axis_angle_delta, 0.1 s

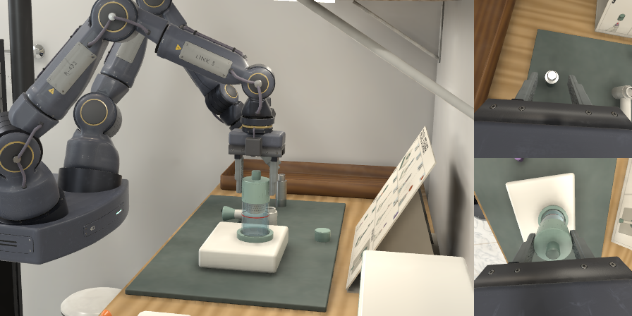R 547 -61 964, 0 0 -100, 100 4 0, 59. L 497 353 926, 64 10 -76, 16 -99 0, 53. Base. Camera 896 -1514 1343, -25 94 -21, 96 26 1

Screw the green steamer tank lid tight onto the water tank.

right position: 0.1 0.0 -0.2; rotation: 0.00 0.00 -1.00 28.2; gripper: 5.6
left position: 0.0 0.0 0.0
base: 0.0 0.0 0.0
